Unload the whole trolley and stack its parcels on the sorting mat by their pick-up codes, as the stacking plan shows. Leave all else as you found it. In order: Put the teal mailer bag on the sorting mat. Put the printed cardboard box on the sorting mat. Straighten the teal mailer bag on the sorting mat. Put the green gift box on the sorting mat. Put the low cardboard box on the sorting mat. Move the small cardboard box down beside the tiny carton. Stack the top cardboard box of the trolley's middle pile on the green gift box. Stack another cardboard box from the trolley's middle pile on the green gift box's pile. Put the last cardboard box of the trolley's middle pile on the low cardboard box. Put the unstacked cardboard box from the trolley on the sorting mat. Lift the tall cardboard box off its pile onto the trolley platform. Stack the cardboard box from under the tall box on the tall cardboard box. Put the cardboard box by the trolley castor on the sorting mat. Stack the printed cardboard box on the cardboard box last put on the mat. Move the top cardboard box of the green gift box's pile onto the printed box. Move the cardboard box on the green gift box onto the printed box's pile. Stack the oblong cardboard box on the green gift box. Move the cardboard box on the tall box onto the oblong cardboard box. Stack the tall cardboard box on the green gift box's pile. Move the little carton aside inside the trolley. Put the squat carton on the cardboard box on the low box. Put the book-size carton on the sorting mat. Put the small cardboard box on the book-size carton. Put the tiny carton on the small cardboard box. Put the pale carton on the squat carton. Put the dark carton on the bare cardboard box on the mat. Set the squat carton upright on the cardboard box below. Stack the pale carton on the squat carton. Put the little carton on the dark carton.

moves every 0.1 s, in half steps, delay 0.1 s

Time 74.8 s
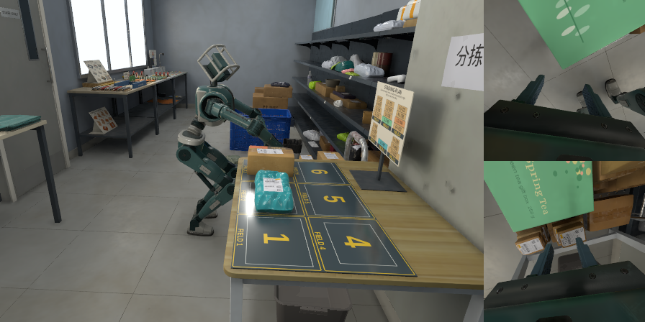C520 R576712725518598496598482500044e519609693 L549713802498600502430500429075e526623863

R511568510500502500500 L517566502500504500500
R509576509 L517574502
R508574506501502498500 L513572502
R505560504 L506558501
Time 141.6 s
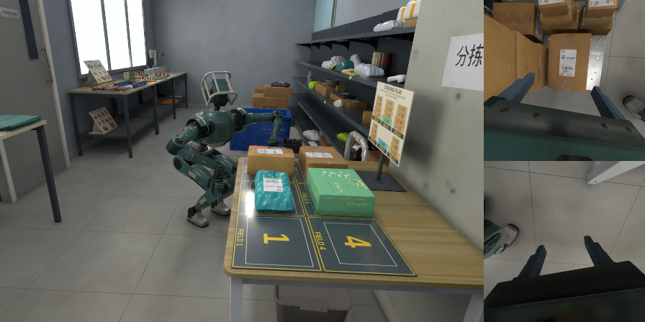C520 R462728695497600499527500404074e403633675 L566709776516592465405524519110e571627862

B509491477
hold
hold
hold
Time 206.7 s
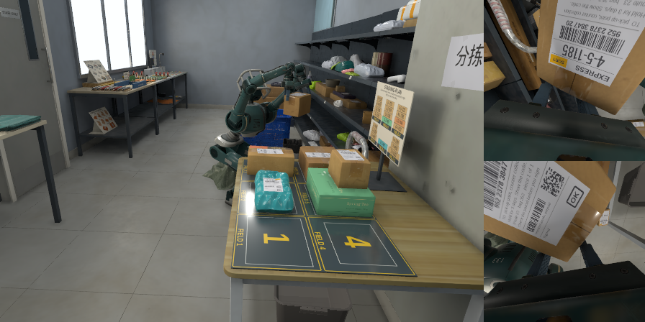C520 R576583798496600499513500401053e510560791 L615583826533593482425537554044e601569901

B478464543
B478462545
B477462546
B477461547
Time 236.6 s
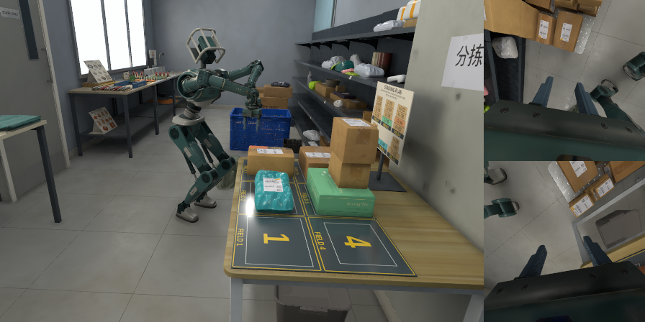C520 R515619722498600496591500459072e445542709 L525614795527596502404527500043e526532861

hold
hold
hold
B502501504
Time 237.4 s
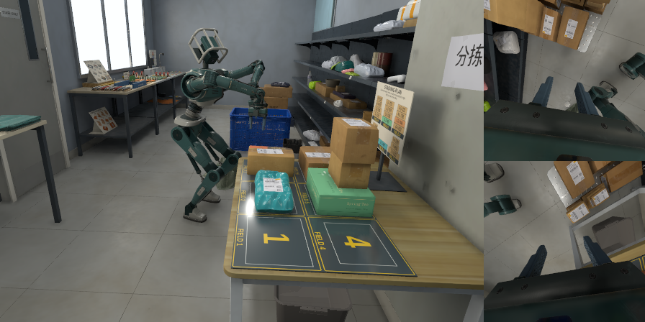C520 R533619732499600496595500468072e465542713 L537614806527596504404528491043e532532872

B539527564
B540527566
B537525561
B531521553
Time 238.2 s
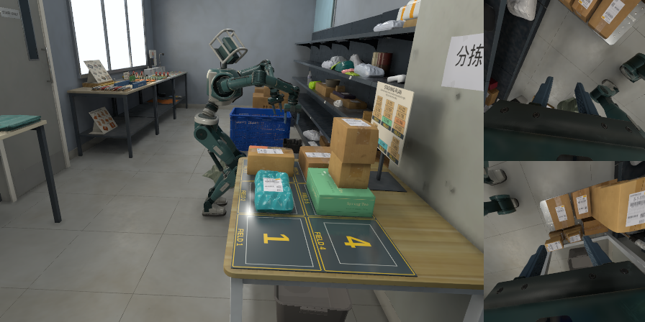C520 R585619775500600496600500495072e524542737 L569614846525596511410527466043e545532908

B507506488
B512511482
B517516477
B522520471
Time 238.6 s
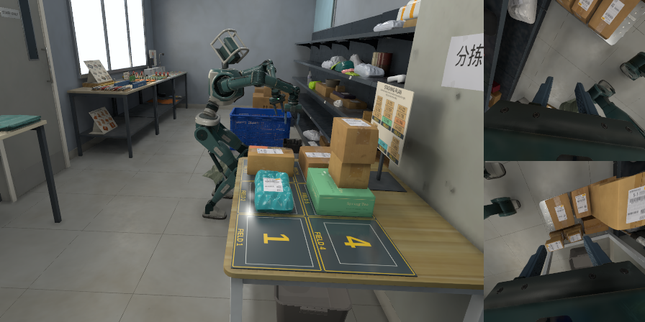C520 R585619772500600496600500490072e523542737 L572614845525596510409527470043e550532908

B526523465
B530526460
B533528456
B535530453
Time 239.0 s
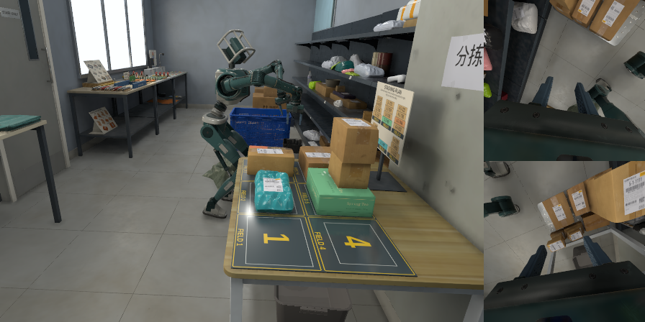C520 R589619768499600496598500479072e523542740 L584614842526596508406528480043e568532907

B538532449
B539534446
B541535444
B541535444
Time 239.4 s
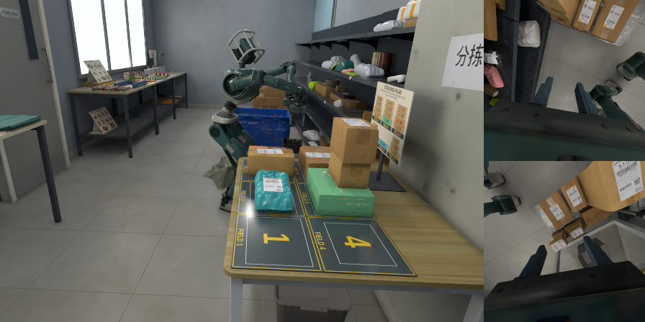C520 R593619762499600496593500464072e523542744 L599614835527596503404527495043e593532902

B542536444
B541535445
B541534445
B539533447
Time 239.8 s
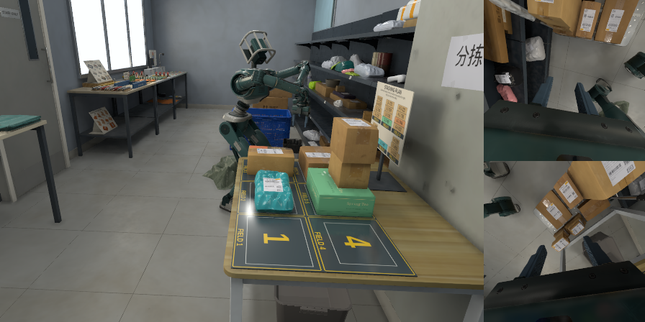C520 R596619753498600497585500447072e525542749 L617614824527596498405527513043e626532889

B536531450
B533529455
B530527459
B527524462
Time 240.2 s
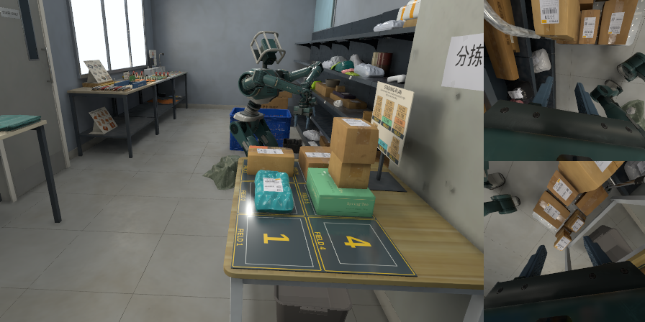C520 R597619746498600497576500436072e526542753 L628614813527596494408527527043e647532877

B523521467
B519517474
B515513480
B510509486
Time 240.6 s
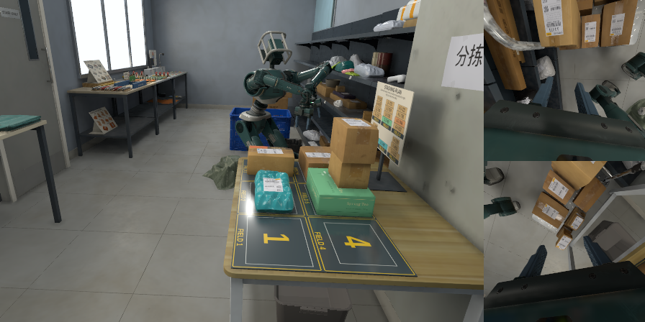C520 R598619743497600497571500430072e527542755 L633614807526596492410527534043e656532870

B506505492
hold
hold
hold
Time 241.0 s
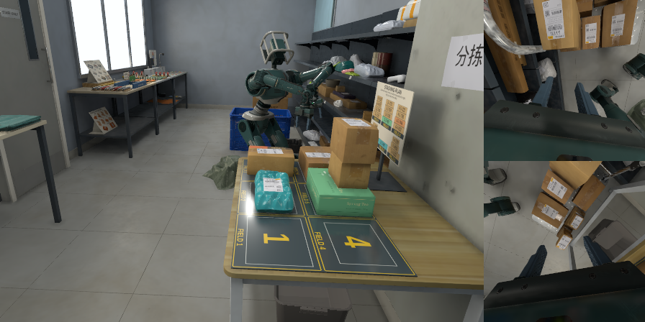C520 R598619741497600497570500428072e527542755 L634614805526596492411527536043e660532866

hold
hold
R500502500 L500502500
R500508500e500508500 L500508500e500508500
R500516500e500516500 L500516500e500516500
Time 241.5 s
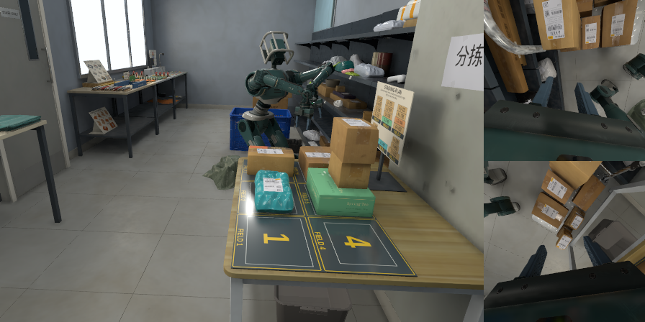C520 R598620741497600497570500428072e528543755 L634615805526596491411527536043e660533866

R500526500e500526500 L500524500e500526500
R500532500e500534500 L500532500e500534500
R500540500e500540500 L500542500e500540500
R500548500e500544500 L500548500e501544498
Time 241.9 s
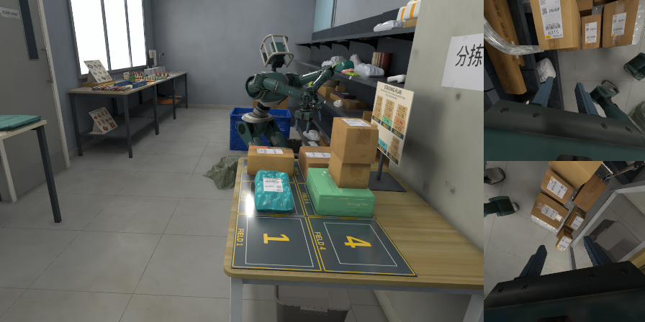C520 R598627741497600497570500428072e528550755 L634622805526596492411527536043e660540866

R500548500e501544498 L500548500e501544498
R500544500e500540500 L500544500e501542498
R500540500e500538500 L500540500e500540500
R500538500e500540500 L500538500e500540500
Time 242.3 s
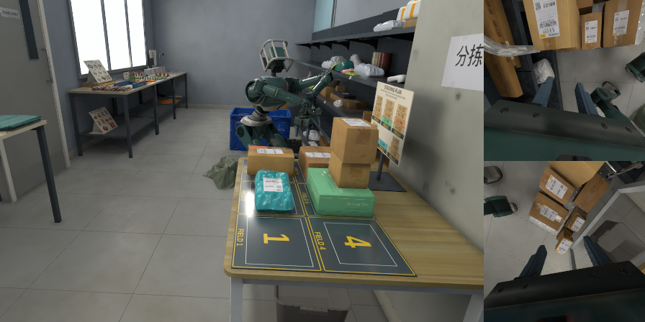C520 R598636741497600497570500428072e528557755 L634631805526596492411527536043e660547866

R500540500e500540500 L500540500e500540500
R498538499e500540500 L500540500e500538500
R500536500e500538500 L500536500e500536500
R500536500e500536500 L500536500e500536500
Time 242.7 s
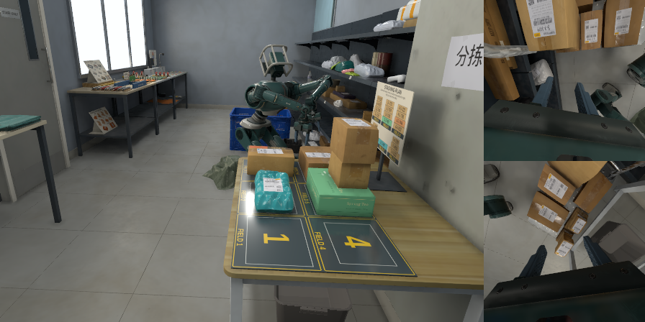C520 R598644741497600497570500428072e528566755 L634640805526596492411527536043e660556866

R500536500e500536500 L500536500e500536500
R500538500e500538500 L500538500e500538500
R500538500e500538500 L500536500e500538500
R500538500e500538500 L500536500e500538500
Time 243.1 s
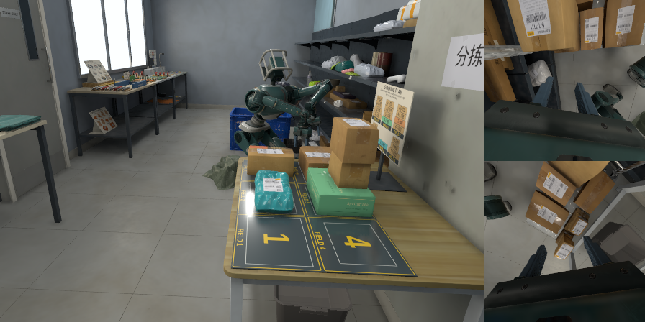C520 R598653741497600497570500428072e528574755 L634648805526596492411527536043e660564866

R500536500e500538500 L500538500e500538500
R500536500e500536500 L500538500e500538500
R500536500e500536500 L500538500e500538500
R500536500e500536500 L500536500e500536500
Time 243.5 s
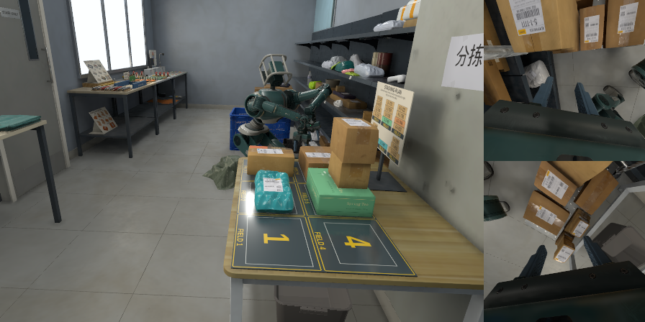C520 R598662741497600497570500428072e528584755 L634657805526596492411527536043e660574866

R500534500e500536500 L500534500e500534500
R500534500e500536500 L500534500e500534500
R500538500e500536500 L500536500e500536500
R500538500e500536500 L500538500e500538500
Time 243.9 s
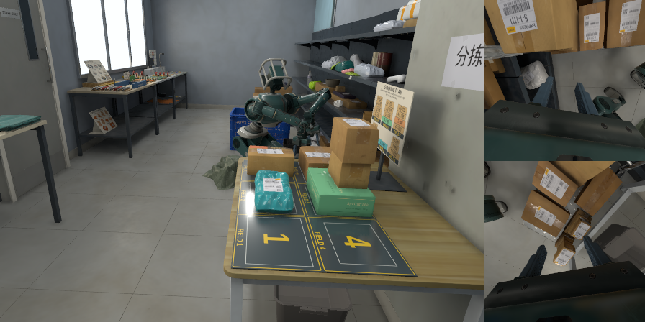C520 R598669742497600497570500428072e528590755 L634664805526596492411527536043e660580866

R500536500e500538500 L500538500e500538500
R500536500e500538500 L500536500e500536500
R500538500e500536500 L500536500e500536500
R500538500e500536500 L500536500e500538500
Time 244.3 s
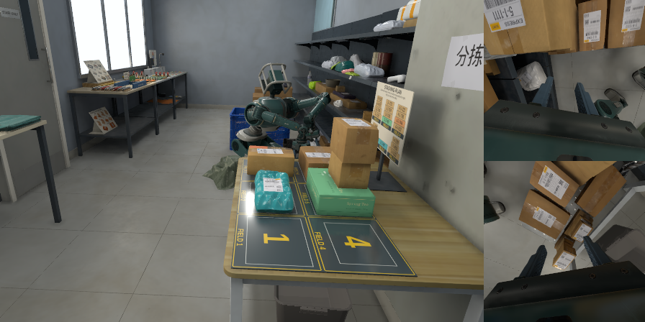C520 R598677741497600497570500428072e528598755 L634672805526596491411527536043e660588866

R500534500e500536500 L500534500e500536500
R500532500e500534500 L500532500e499534502
R500528500e499532502 L500528500e498532504
R500518500e499524502 L500520500e498524504
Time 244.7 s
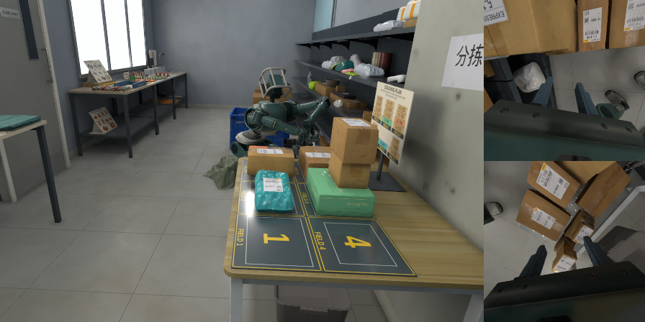C520 R598685741497600497570500428072e528608755 L634680805526596492411527536043e660598866

R500510500e500512500
L500502500
R500502500
hold
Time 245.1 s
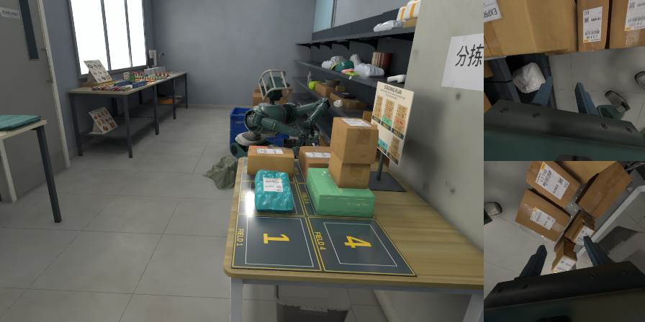C520 R598686741497600497570500428072e528609755 L634681805526596491411527536043e659599867

hold
R500512500500500500494 L498514499500498500500
R500528500 L494528499502494501500
R502546501 L489548499501492503500
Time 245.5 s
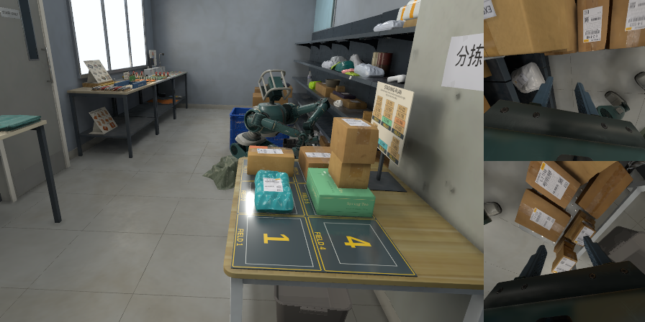C520 R598689742497600497570500428066e528611755 L634684805526596493410527534043e659601865

R503560499 L486564498501488503500
R503574499 L483578498501486503500
R504582502e521534497 L481586498500484504500e487552467
R504582502e525534499 L480590499502484505500e484554468
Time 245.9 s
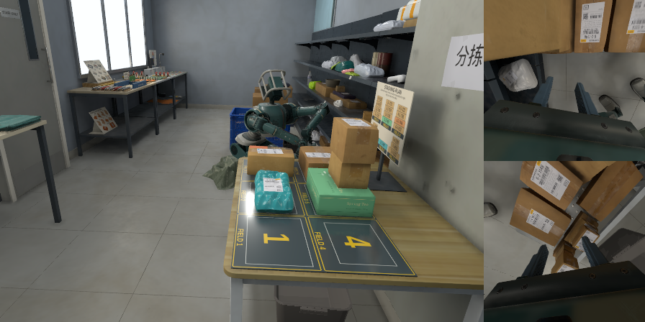C520 R598705742497600497570500428066e532618754 L630700805524597496406524524043e657611859

R504582500e521548499 L481590498502484505500e483560470
R504584500500498500500e516560499 L481590498500484504500e484562474
R504584502 L481590498501484503500e479566474
R502584501 L479590499502484505500
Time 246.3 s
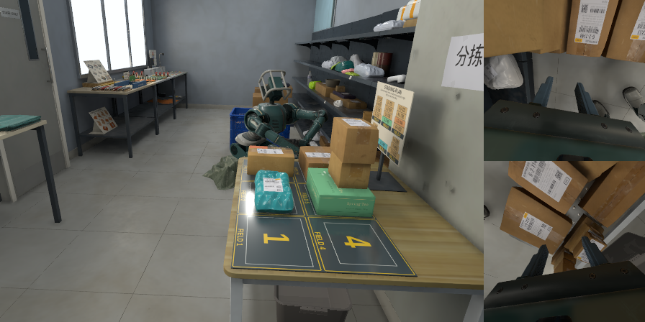C520 R599723742497600498570501429066e537629754 L626721804521598500403521513043e653625852

R504582500 L480586499500484504500
R504576500 L483582498501484503500e483576494
R504566500 L485572499501486503500e485572499
R502550501 L489554499501490503500
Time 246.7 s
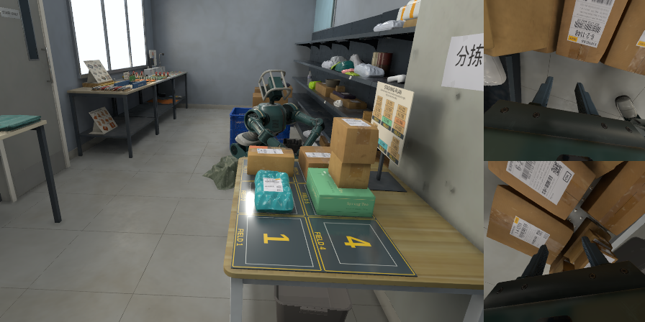C520 R600740742497600498571501429066e542640756 L622738804518598504402518501043e649641850

R500532500 L492534498499494502500
R500516500 L496516500
hold
hold
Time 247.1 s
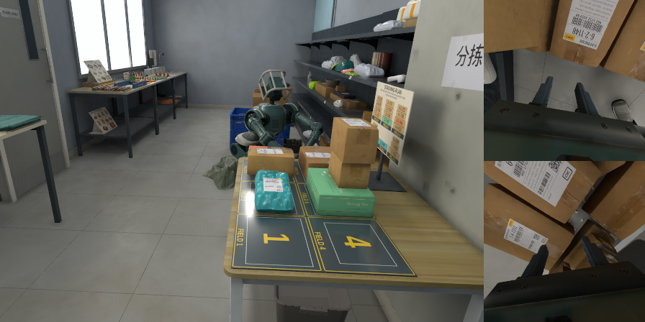C520 R600744742497600497571500429066e543643757 L621743803517598504402517499043e648645850

hold
R504514500500498500500 L503514499e498518504
R511530501 L504532497500498500500e494540508
R513552504500498500500 L506554496e485552508
R516566503 L507568495500498500500e473556505
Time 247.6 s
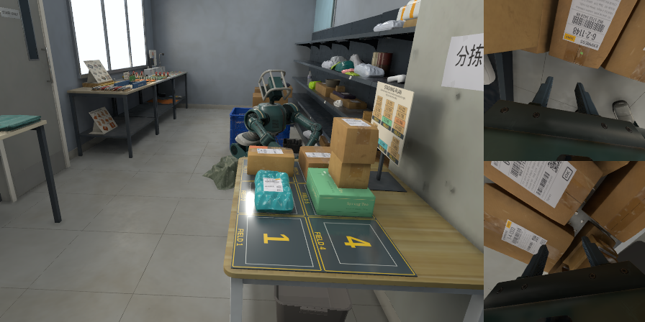C520 R601749742497600497571500430066e547648760 L622747803517598504402517498043e646652852

R514576502500496500500 L504576495e469566509
R513574502 L505572498500498500500e467566513
R508558502 L502558501
R504538502499500497500 L501540498
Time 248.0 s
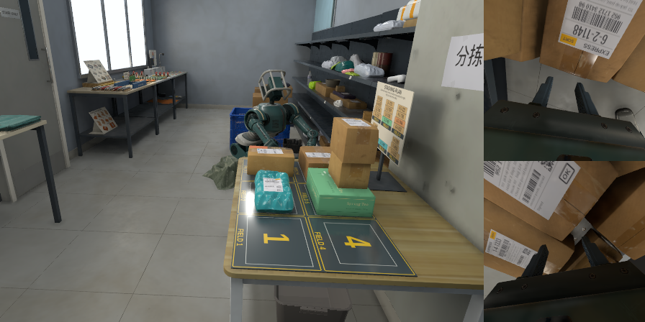C520 R604765743497600498573501431066e554661768 L623763802517598505402517496043e639665853

R508520511 L499520488e476526504
R515506520 L497506479e476520499
R515500525 L498502477
R514500522 L497500479
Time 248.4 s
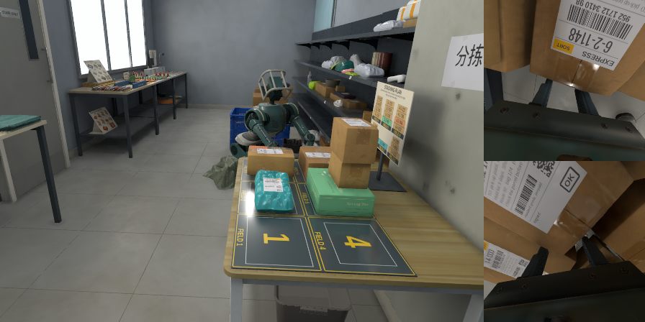C520 R606768746498600498573500431066e555663770 L623767799517598505402517497043e633669853

R514500522 L497498479
R515500529 L495498478
R512500530 L497498479
hold
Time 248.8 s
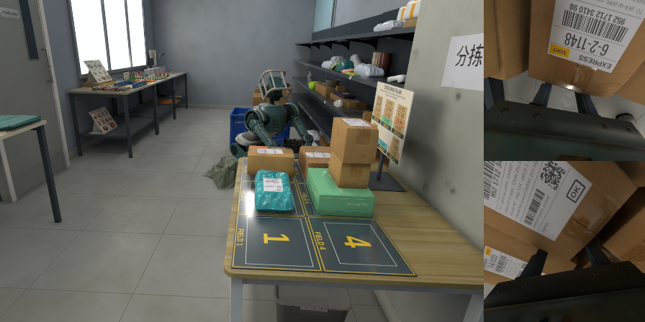C520 R607768747497600496571499429070e556663770 L622767798517598506401517498042e632669853

hold
R510498529503492499504 L497494479
R510494529 L497490479
R508490530 L499484479
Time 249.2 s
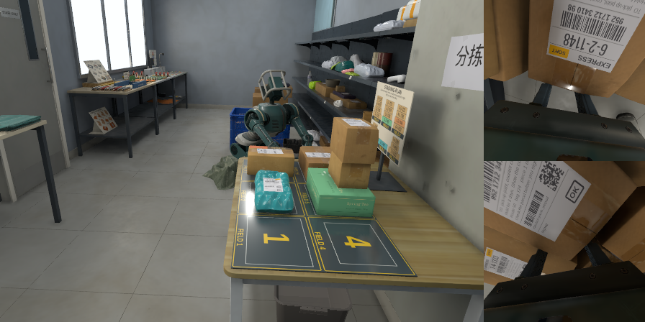C520 R607768747497600496570499429069e556662770 L622767798517598506401517499043e632669853

R507490532504492500504 L499478479
R508490530504492500500 L499476479
R508492530504492500504 L500478478
hold
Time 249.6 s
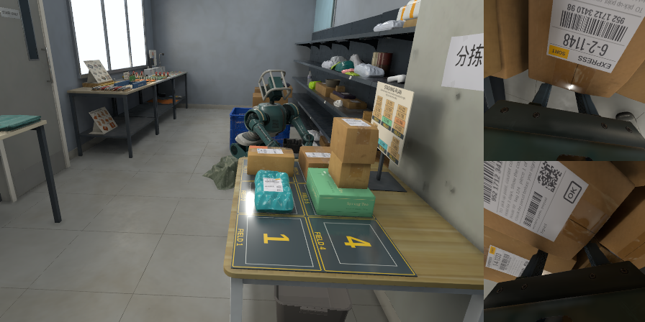C520 R607765747497600496570499428067e556660769 L622766798517598506401517499043e633668853

R507500532505492498504 L501484479
R507502532
R509502531504490497504
hold
